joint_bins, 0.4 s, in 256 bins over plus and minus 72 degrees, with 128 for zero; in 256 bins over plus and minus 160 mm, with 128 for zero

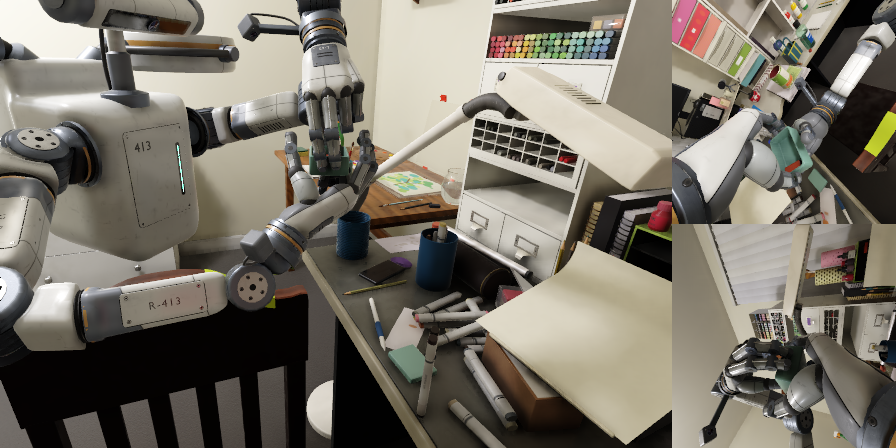R joints 59 44 -70 95 41 43 161, 464 -31 1142, -32 56 76, 86 50 0, 85, tips 15 -3 125, 24 97 125, 7 96 125, -10 40 66, -21 39 59. L joints 103 12 -57 76 85 -92 -1, 469 -42 1129, 13 8 -99, -45 89 1, 64, tips 14 -8 124, 24 -87 126, 6 -87 125, -10 -42 56, -22 -42 51. Torso joints 491. Camera 692 -516 1247, -37 84 -39, 91 41 3

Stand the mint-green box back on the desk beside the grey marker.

128 128 128 128 128 128 128 225 128 128 128 128 128 128 128 128 128 128 128 128 128 128 128 135 124 130 117 130 124 124 131 130 128 128 128 128 128 128 128 128 128 127 127 128 128 128 128
